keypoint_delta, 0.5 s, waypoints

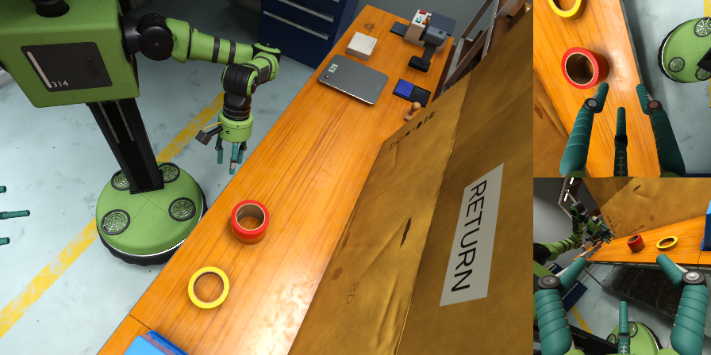R -449 616 269, 97 7 22, 22 -2 -97, 102. L -23 668 466, -6 95 -30, -94 5 34, 47. Camera 838, 9 84 54, 99 -11 0

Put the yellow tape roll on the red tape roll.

R500500500499501504501501495 L422579326449480521436503495
